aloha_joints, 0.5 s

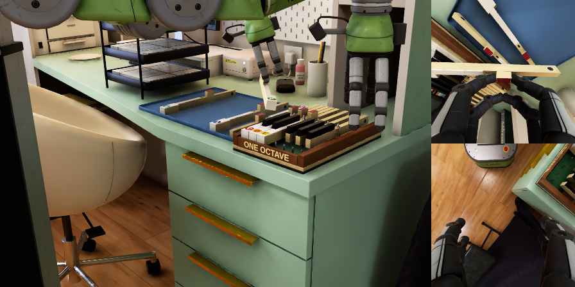R joints -32 29 43 35 128 137 70, 553 94 176, 0 0 -100, 0 100 0, 126, tips 18 -74 147, 18 74 147, -18 74 147, -18 -74 147. L joints 55 -26 78 57 52 -119 -92, 372 523 134, 28 5 -96, -16 99 0, 19, tips 18 18 146, 18 -17 146, -18 -5 141, -18 5 141. Torso joints 682. Base. Camera 472 -701 407, -19 92 -35, 98 19 -3
[0.959, -0.461, 1.362, 1.001, 0.913, -2.080, -1.614, 0.15, 0.018, 0.018, 0.146, 0.018, -0.017, 0.146, -0.018, -0.005, 0.141, -0.018, 0.005, 0.141, -0.552, 0.502, 0.755, 0.615, 2.240, 2.388, 1.221, 1.00, 0.018, -0.074, 0.147, 0.018, 0.074, 0.147, -0.018, 0.074, 0.147, -0.018, -0.074, 0.147, 0.682, 0.000, 0.000, 0.000]

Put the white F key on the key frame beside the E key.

[0.803, -0.302, 1.257, 0.909, 1.149, -2.096, -2.010, 0.04, 0.018, -0.009, 0.132, 0.018, 0.021, 0.124, -0.018, 0.019, 0.127, -0.018, -0.018, 0.127, -0.551, 0.502, 0.754, 0.615, 2.241, 2.387, 1.222, 1.00, 0.018, -0.074, 0.147, 0.018, 0.074, 0.147, -0.018, 0.074, 0.147, -0.018, -0.074, 0.147, 0.682, 0.000, 0.000, 0.000]
